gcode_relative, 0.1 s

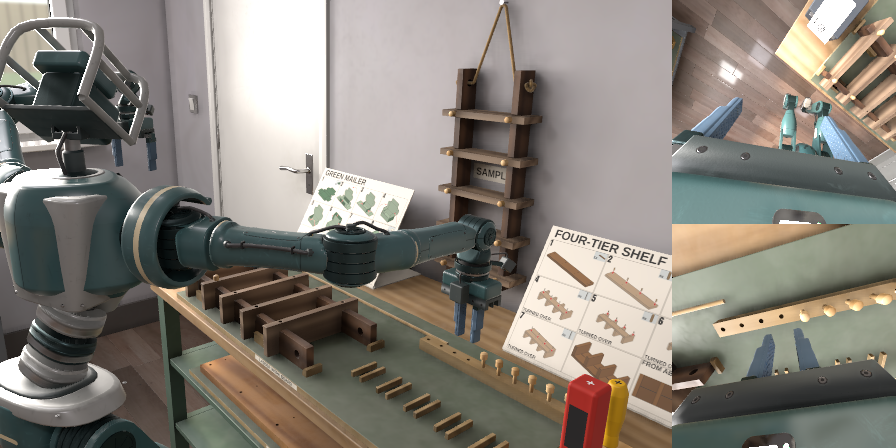R 376 -661 105, 0 1 -100, -41 -91 -1, 28. L 408 254 356, 0 0 -100, 0 -100 0, 110. Base. Camera -692 -939 643, 84 46 -28, 48 -88 0

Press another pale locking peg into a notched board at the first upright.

T1 G91 G1 X-1.2 Y-10.7 Z-3.3
